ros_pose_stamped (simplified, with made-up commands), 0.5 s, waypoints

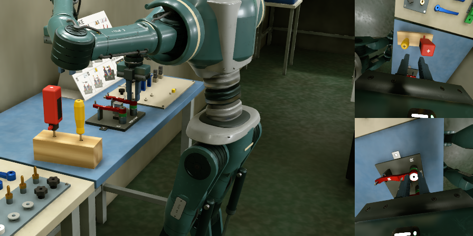R 348 -43 73, 0 0 -100, -99 -17 0, 20. L 314 329 276, 0 0 -100, 99 16 0, 25. Base. Camera -663 1384 734, 46 -80 -39, -86 -52 4
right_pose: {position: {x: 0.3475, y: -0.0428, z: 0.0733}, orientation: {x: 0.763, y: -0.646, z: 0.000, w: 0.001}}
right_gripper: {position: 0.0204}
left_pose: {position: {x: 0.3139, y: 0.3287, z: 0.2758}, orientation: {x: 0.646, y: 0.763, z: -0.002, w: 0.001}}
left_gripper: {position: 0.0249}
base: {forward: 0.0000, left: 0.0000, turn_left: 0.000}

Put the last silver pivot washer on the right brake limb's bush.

right_pose: {position: {x: 0.3476, y: -0.0425, z: 0.0733}, orientation: {x: 0.762, y: -0.647, z: -0.003, w: -0.003}}
right_gripper: {position: 0.0354}
left_pose: {position: {x: 0.3141, y: 0.3285, z: 0.2761}, orientation: {x: 0.646, y: 0.763, z: -0.002, w: 0.001}}
base: {forward: 0.0000, left: -0.0001, turn_left: 0.000}
